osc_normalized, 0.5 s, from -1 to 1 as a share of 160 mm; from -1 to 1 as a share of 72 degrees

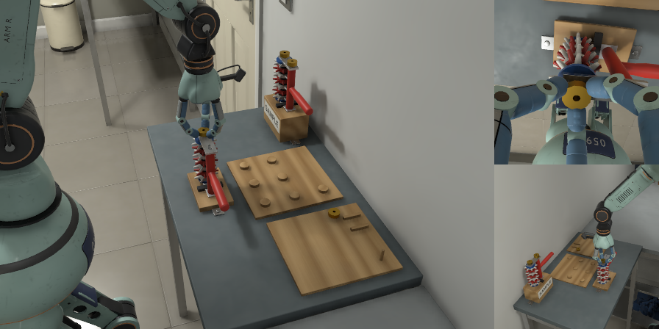R 346 69 157, 1 1 -100, -39 -92 -1, 20, tips 0 -17 146, 15 9 146, -16 9 146. Base. Camera 172 -846 771, 23 76 -61, 96 -29 0

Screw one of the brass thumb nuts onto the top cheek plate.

[0.002, 0.000, -0.010, 0.001, 0.002, -0.360, 0.60, 0.000, -0.093, 0.032, 0.085, 0.049, 0.035, -0.084, 0.054, 0.035, 0.000, 0.000, 0.000]
